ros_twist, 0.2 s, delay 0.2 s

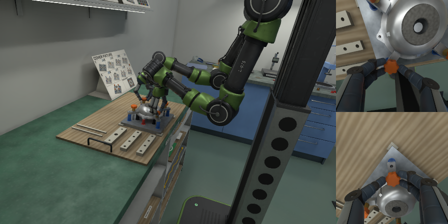R 574 -71 111, -1 0 -100, -72 -70 0, 25, tips 0 -21 144, 12 21 146, -12 22 147. L 439 55 111, 0 1 -100, -29 -96 -1, 25, tips 0 21 144, 12 -21 147, -12 -20 146. Base. Camera 142 983 560, 23 -88 -41, -94 -31 12

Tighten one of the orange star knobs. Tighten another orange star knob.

right_twist: {linear: {x: 0.002, y: -0.001, z: 0.000}, angular: {x: 0.04, y: -0.02, z: 1.03}}
right_gripper: {position: 0.027}
right_thumb: {thumb_x: 0.000, thumb_y: 0.000, thumb_z: 0.000}
right_index: {index_x: 0.000, index_y: 0.006, index_z: -0.002}
right_middle: {middle_x: 0.000, middle_y: 0.000, middle_z: 0.000}
left_twist: {linear: {x: 0.007, y: -0.002, z: -0.003}, angular: {x: -0.04, y: -0.02, z: 1.07}}
left_gripper: {position: 0.028}
left_thumb: {thumb_x: 0.000, thumb_y: 0.000, thumb_z: 0.000}
left_index: {index_x: 0.000, index_y: -0.005, index_z: -0.002}
left_middle: {middle_x: 0.000, middle_y: 0.000, middle_z: 0.000}
cmd_vel: {linear: {x: 0.000, y: 0.000}, angular: {z: 0.00}}
